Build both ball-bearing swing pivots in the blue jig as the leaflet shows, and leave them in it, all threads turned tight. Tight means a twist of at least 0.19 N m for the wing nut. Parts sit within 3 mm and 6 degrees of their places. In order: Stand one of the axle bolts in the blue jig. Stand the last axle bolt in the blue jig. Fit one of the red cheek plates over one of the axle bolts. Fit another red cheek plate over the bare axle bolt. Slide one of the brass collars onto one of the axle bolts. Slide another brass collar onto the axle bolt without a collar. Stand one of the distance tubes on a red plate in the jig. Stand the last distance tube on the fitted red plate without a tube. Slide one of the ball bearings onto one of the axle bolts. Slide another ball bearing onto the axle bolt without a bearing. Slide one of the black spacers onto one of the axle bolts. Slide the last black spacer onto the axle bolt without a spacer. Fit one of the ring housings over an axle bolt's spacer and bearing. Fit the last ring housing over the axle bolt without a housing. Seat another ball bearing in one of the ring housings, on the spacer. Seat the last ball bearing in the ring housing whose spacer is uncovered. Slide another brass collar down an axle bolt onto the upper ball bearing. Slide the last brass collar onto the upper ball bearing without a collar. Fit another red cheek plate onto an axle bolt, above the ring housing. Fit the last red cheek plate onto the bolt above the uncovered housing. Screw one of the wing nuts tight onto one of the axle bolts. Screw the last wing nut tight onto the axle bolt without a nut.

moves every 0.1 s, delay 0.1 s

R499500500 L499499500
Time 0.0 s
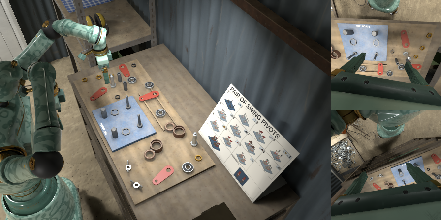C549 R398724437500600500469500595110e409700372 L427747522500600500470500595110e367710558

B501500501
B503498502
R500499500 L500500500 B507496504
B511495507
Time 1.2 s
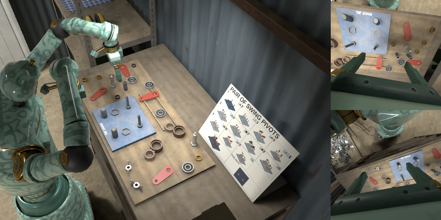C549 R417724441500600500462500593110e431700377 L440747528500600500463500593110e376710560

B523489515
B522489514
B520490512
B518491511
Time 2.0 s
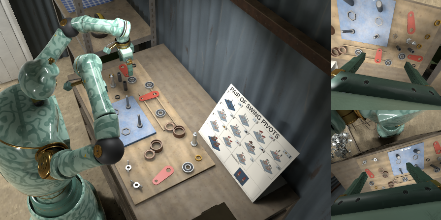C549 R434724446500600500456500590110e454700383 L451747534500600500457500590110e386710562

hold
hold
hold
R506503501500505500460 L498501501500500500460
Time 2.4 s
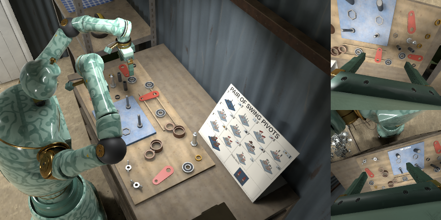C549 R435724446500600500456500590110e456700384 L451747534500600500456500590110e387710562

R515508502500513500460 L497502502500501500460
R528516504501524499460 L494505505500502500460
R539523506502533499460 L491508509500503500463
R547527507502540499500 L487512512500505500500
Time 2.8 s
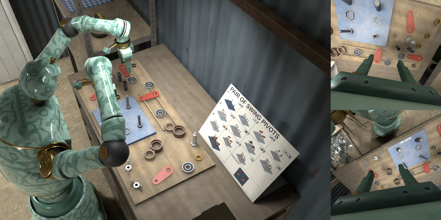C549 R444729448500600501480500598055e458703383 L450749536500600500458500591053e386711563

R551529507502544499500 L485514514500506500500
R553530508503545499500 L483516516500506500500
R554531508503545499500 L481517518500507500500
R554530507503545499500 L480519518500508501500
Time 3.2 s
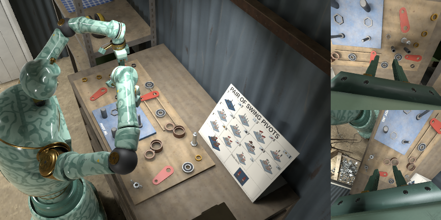C549 R466742451502600503543496590038e464712382 L443756542501600500466500594038e380716570

R553530508503546499500 L480519518500507501500
R553530508504546499500 L480518518500507500500
R554531508504545499500e513527511 L480518519500507500500
R554530507504545500500 L480519518500507500500
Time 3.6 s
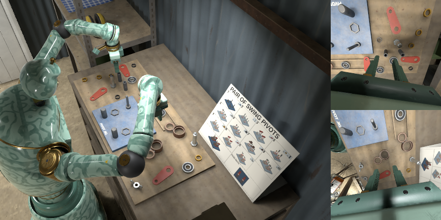C549 R489755455504600505590494543038e469722384 L435764550501600500477500597038e371723578

R554530508504545501500 L482520518500507501500
R553529508505545500500 L484519516500506501500
R552530508505545500500 L486518512500505500500
R550528507505542500500 L489517508500504500500
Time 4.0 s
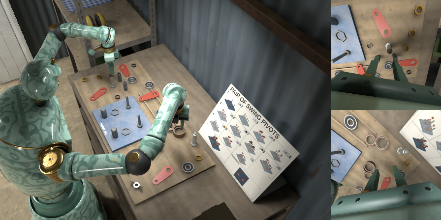C549 R512768459506600508597496478038e473732392 L427773558500600500487500599038e362731583

R546526507505538501500 L493515506
R533518505504528500500 L497510503500501500500
R521511503502518499500 L498506501
R510504502501508499500
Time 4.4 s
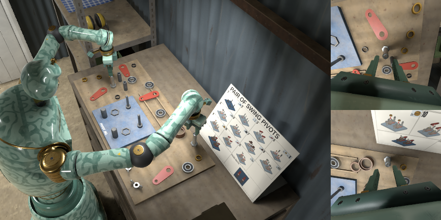C549 R528778461508599509575500434038e475739404 L425778560500600500490500599038e358735585

R503501501501502499500
R500499500
hold
R499499500
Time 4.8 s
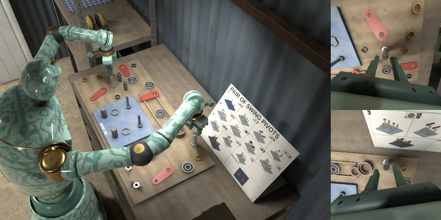C549 R530779461509599510572500431038e475740406 L425779560500600500490500599038e358736585

hold
L500503499
L500510499
L500519499
L500526499
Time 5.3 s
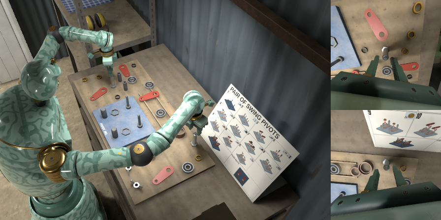C549 R530779462509599510572500431038e475740406 L425781560500600500490500599038e358737585

L499526499
L499520500
L499512500
hold
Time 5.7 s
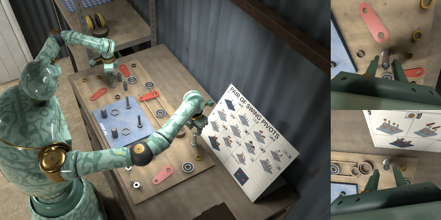C549 R530779462509599510572500431038e475740406 L425791560500600500490500599038e358742586

L500500500500500500462
hold
hold
hold
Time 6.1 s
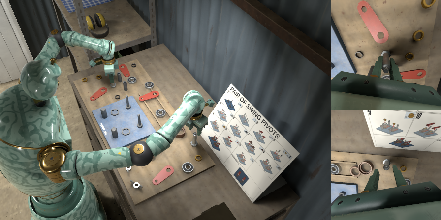C549 R530779462509599510572500431038e475740405 L425793560500600500490500599019e358743586

L499495498500501500500
L500489496500503500500
L502483485500511500500
L504480467500522500500
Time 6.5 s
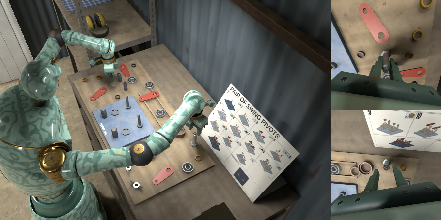C549 R530779462509599510572500431038e475740406 L425790558500600500494500600019e358742586

L506483452500532500500
L508488443500539500500
L508492440500542500500
L508493439499543500500
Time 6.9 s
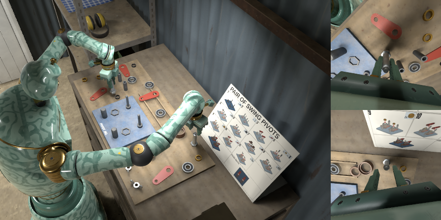C549 R530779462509599510572500431038e475740406 L428784538500600501543499590019e370738582

L507494441499542500500e545504477
L507495445499539500500
L506499456499531500500
L503503471499520500500
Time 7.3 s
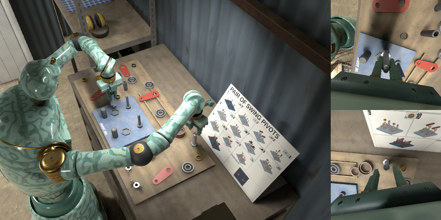C549 R530779462509599510572500431038e475739406 L432782513499600501586500551019e389738573

L501504485499510499500
hold
hold
L500499500500500500500
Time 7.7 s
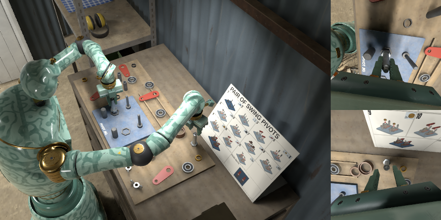C549 R530779462509599510572500431038e475740406 L433784508500600500592500539019e395740568

hold
R499503500 L500501500
R499509500 L499504499501499500500
R499518499 L499507499
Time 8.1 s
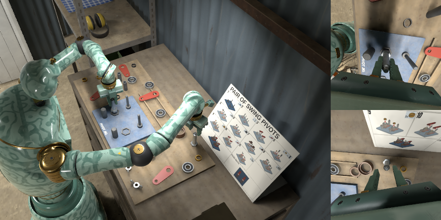C549 R530780462509599510572500431038e475740405 L433784508500600500592500539019e395741568

R500526499 L500508499
R499527499 L500507500
R499520500e500516497 L500506500
R499511500 L499504500
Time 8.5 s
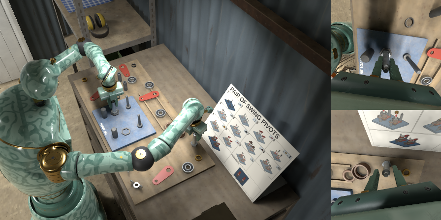C549 R530790461509599510572500431038e475746404 L433788508500600501592500539019e395743568

hold
hold
hold
R500499499500500500462
hold
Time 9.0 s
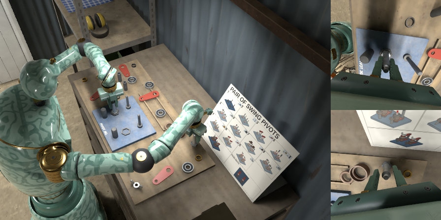C549 R530793462509599510572500431038e475748404 L433789508500600501592500539019e395744568

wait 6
R499499500
hold
hold
R498492500 L499500500500500500512
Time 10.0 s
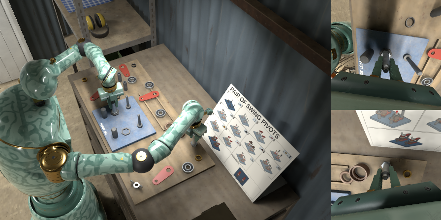C549 R530792461509599510572500431019e475748404 L433789508500600501592500539019e395744568

R496483501500501500500
R487473503500502500500
R474468505500503500500 L499497499
R459473507500505500500 L499490499
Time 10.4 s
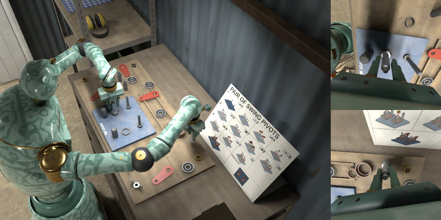C549 R526785462510599510571500430019e475745403 L433789508500600501592500539031e395744568

R448483509500507500500 L499481500
R443492511500508501500 L499468500
R441497512500508501500 L498461502500502500500e497474497
R441500511500507501500 L490472512500510500500
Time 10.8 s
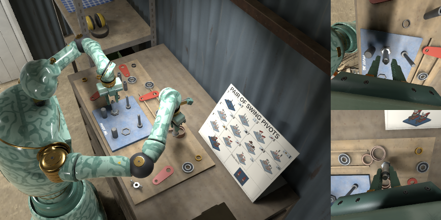C549 R505779466511599509563500423019e475743395 L433779508500600501592500539031e395737568

R440501512500507501500 L481490524500520500529
R440501513500508501500e501510510 L472509536500531500500
R440501513500508500500 L466521543500538500500
R441501512500508500500e500500519 L463527546500540501500
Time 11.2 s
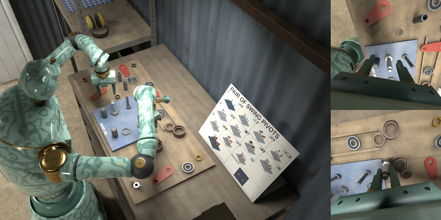C549 R480780471512599508554500416019e475746396 L424777519501600500600499505060e386738575

R441501511500508501500e500497522 L463529546501540501500e442533525
R444502511500507501500e499497525 L465530543501538500500
R450504510500506501500e498497526 L470530537501533500500
R464505507500504500500 L480526525501522500500
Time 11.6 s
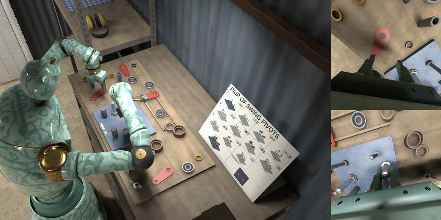C549 R456781476513599506545500411019e475746405 L409789538501600500587499450060e362753585

R479506503500503500500 L489520513501511501500
R491504501 L496511504501504501500
hold
hold
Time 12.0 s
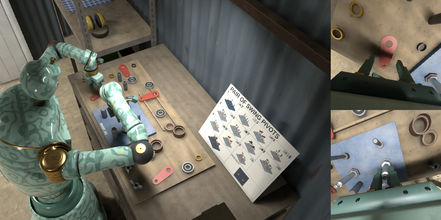C549 R448783477513599506541500409019e474746411 L405796543500600500578500437060e351760586

hold
hold
hold
R500500499
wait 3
